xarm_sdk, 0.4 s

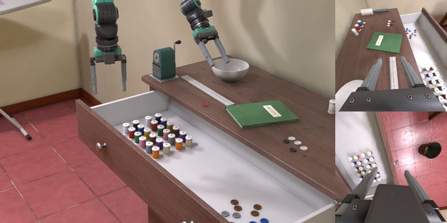R 424 -176 122, 0 0 -100, 0 -100 0, 80. L 314 231 138, 73 23 -64, 29 -96 0, 54. Base. Camera 1868 -353 758, -87 22 -44, 25 97 0
right.set_servo_cartesian([423.7, -176.2, 121.5, -180.0, 0.1, 0.0])
right.set_gripper_position(850)
left.set_servo_cartesian([313.7, 230.8, 137.8, -179.6, -50.0, 16.8])
left.set_gripper_position(574)
base.move(0.0, 0.0, 0.0)

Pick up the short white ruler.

right.set_servo_cartesian([423.9, -176.1, 105.9, -180.0, 0.1, 0.0])
left.set_servo_cartesian([313.9, 230.9, 122.2, -179.7, -50.0, 16.8])
